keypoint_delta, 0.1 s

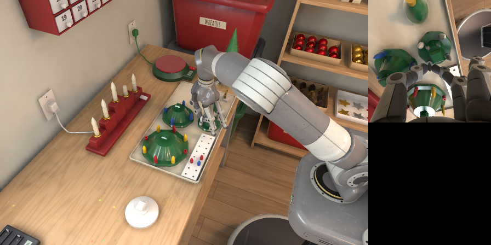R 101 826 846, 0 100 0, 68 0 -73, 6, tips 0 -16 175, 30 105 172, 0 14 178, -30 94 176. Camera 896, 2 72 70, 100 -3 0

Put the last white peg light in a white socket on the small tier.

R500507500503500495495500504t500507497i500504497m500489496r500500500
